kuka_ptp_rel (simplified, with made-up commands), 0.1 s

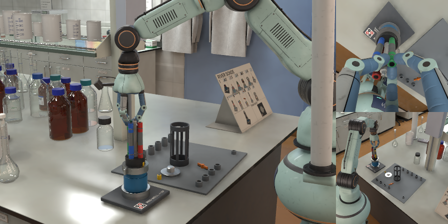R joints -32 33 81 -3 62 107, 484 302 1060, 0 0 -100, 28 -96 0, 9, tips 0 -12 146, 11 6 146, -11 6 146. Torso joints 313. Base. Camera -303 1311 1446, 52 -81 -27, -84 -54 1

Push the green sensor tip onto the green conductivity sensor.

PTP_REL {A1 -0.03, A2 -0.23, A3 -0.07, A4 0.00, A5 0.29, A6 0.02}
GRIP(0.0)
